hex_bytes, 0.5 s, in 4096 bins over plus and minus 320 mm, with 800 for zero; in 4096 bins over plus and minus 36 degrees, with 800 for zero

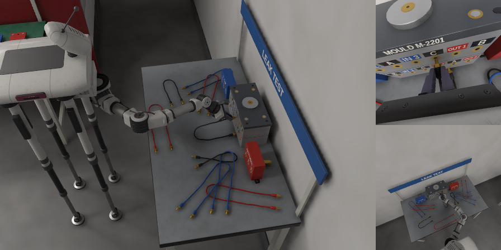R 215 1496 1315, 69 72 10, 15 -1 -99, 14. Base. Camera 1621, -1 76 64, 100 2 0

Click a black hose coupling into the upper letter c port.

8287FF835800800800FF07FD8007FE
